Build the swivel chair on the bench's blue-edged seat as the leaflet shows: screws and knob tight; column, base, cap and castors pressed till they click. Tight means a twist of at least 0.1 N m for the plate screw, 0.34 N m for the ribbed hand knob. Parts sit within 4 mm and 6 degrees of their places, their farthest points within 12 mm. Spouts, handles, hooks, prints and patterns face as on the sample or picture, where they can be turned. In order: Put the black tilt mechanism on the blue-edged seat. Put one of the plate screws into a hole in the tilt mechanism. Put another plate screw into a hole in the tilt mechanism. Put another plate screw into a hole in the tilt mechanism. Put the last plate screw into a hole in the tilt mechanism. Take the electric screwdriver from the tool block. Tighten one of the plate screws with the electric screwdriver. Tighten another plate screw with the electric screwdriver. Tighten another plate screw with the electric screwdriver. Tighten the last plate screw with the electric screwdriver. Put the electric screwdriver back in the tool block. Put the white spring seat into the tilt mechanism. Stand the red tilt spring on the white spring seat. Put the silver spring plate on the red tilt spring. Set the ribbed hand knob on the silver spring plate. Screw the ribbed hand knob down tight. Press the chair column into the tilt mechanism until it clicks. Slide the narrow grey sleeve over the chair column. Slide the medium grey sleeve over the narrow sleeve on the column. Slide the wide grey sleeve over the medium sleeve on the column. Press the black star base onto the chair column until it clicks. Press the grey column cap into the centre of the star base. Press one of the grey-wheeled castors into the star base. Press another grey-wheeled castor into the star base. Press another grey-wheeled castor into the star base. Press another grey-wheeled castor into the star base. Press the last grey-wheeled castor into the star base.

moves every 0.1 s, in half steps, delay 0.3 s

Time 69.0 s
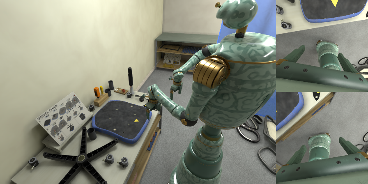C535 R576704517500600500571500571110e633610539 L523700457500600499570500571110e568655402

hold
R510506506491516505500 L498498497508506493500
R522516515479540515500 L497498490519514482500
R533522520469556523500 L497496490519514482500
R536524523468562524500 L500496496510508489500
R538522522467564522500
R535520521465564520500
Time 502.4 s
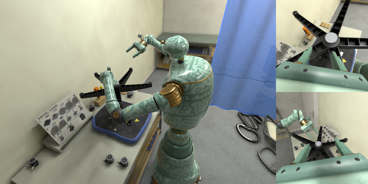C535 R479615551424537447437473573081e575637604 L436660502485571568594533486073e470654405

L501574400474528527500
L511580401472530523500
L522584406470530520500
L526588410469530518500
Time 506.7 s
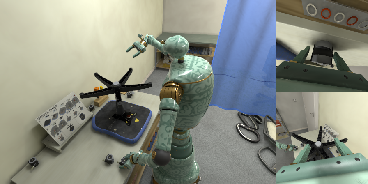C535 R479615551424537448437473573081e575636604 L461774408435571527461500408079e525677359

L500496500500500500490
L500484500500500500490
L502466499
L502444499
L502434499
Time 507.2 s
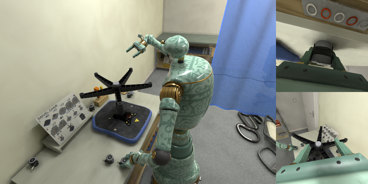C535 R479615551424537448437473573081e575636604 L461774408435571527461500408057e525677359

L502454499
hold
L498498501
hold
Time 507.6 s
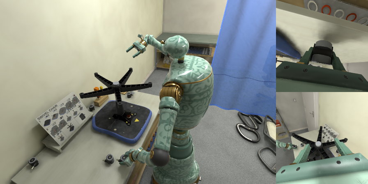C535 R479615551424537448437473573081e575636604 L461763407435571527461500408057e522669353

L496492505504498500500
L478464529518480492500
L457432553532462484500
L448414565539454479500
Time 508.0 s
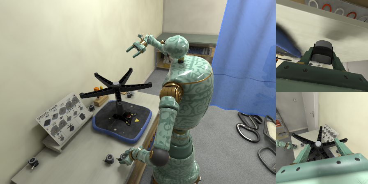C535 R479615551424537448437473573081e575636604 L461761407435571527461500408057e522667352

L449410567541456478500
L452408565541458478500
L456404563540460477500
L460400558539462475500
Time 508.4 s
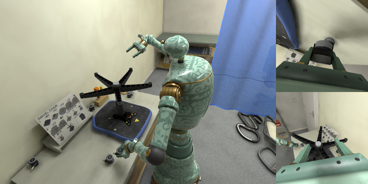C535 R479615551424537448437473573081e575636604 L454749417435572527484522404057e517665353

L463396556538464473500
L470394552537466472500
L474392547536468470500
L481388543535470468500
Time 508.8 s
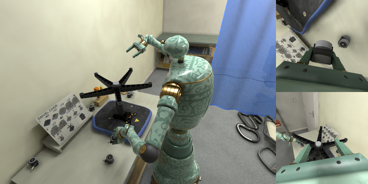C535 R479615551424537448437473573081e575636604 L444729430439574529518549414057e509662355

L488386539533474469500
L497384534532478467500
L503382533532480463500
L513380530531482461500
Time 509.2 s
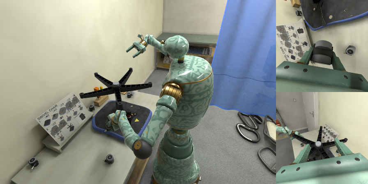C535 R479615551424537448437473573081e575636604 L438706440448578535549561438057e501659358

L521380527530484459500
L533382525529488455500
L543384521529492451500
L553396520526494445500
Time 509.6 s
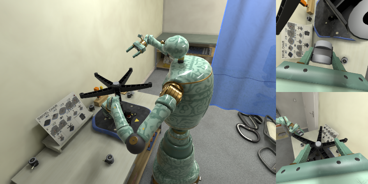C535 R479615551424537448437473573081e575636604 L438681447461580546572557461057e494652360

L563412516524496442500
L571444514517500439500
L569470511512504442500
L543490507506504462500
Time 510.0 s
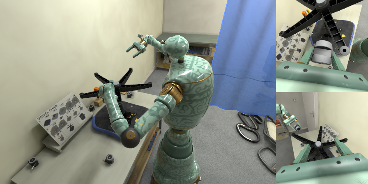C535 R479615551424537448437473573081e575636604 L447657452485578561591535477057e488643362

hold
hold
L501500502
hold
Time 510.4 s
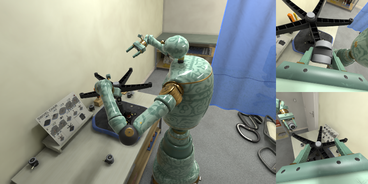C535 R479615551424537448437473573081e575636604 L459648455514572568598501478057e487640362

L500502500
L497514499502498499500
L496526500
L498528501
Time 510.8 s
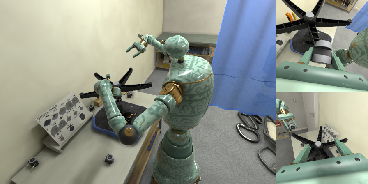C535 R479615551424537448437473573081e575636604 L460648455515572568598500478057e486640363

L500522500
L502512499
hold
hold
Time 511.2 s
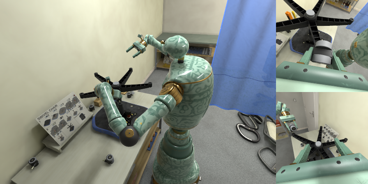C535 R479615551424537448437473573081e575636604 L459653455515571569598500479057e488642362

L500498500
hold
L500502500
L500506500
L500508500
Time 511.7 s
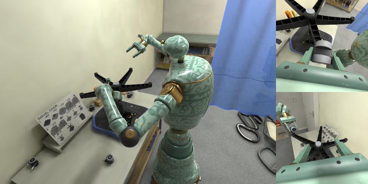C535 R479615551424537448437473573081e575636604 L459655455515571569598500479057e488642362

L500508500
L502510499
L502510499
L502508499
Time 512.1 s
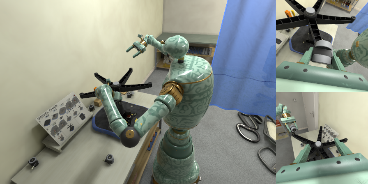C535 R479615551424537448437473573081e575636604 L459656455515571569598500479057e488643362

L500508500
L500508500
L500508500
L502506499
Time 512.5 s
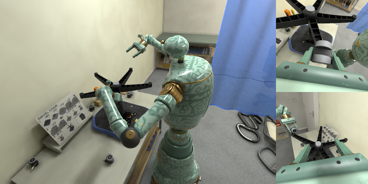C535 R479615551424537448437473573081e575636604 L459659455515571569598500479057e489644361

hold
hold
L500498500500500500500
hold
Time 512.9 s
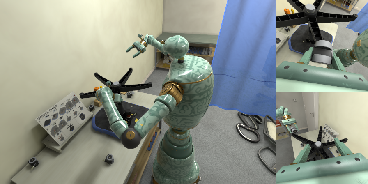C535 R479615551424537448437473573081e575636604 L459660455515571569598500479057e489644361

L500502500
L502506499
L502510499
L500514500
L501516502
hold
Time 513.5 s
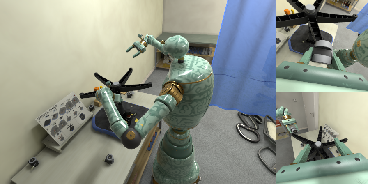C535 R479615551424537448437473573081e575636604 L459660455515570569598500479057e490644361

hold
L500522500
L500526500
L500528500
hold
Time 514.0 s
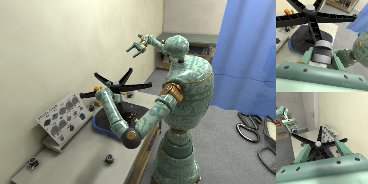C535 R479615551424537448437473573081e575636604 L459660455515570570598500479057e490644361

hold
L499518503
L499510503498500501511
hold
hold
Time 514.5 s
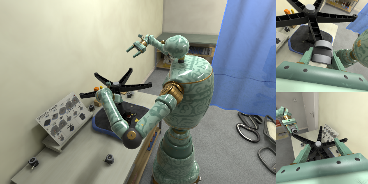C535 R479615551423537448437473573081e575636604 L459661455515570570598500479057e490644360

L503498501
L502492496
L499476487
L491456473497498499500
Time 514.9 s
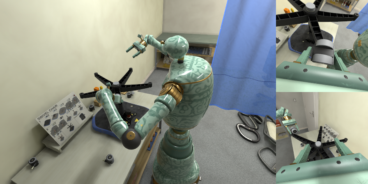C535 R478615551424537448437473573081e575637604 L458662455515571569598499479068e490645361

L484440454494488497500
L477436441487476494500
L468462438478462490500
L459494438471448489512
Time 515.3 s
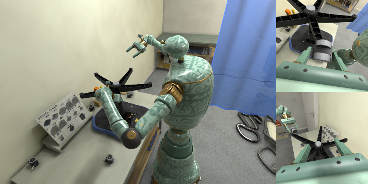C535 R479615551424537448437473573081e575636604 L458657452515571569598499480068e490642359

L450514439469442490500
L443522438472440491500
L437528440473438493500
L434534439474436495500
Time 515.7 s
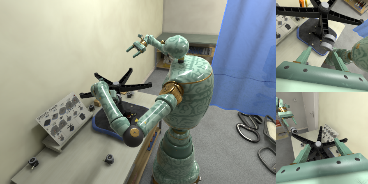C535 R479615551424537448437473573081e575636604 L451649439502580560599492507080e493634356

L431538441475436496500
L429540442476436498500
L427542443477436500500
L427542443478436501500
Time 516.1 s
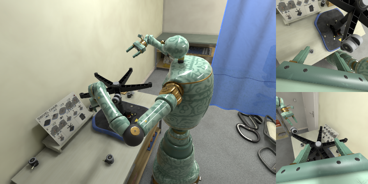C535 R479615551424537448437473573081e575636604 L438655426485591539585492552080e493632355

L428544445479434503500
L431542445478434506500
L434542446479436508500
L441538451480440509500
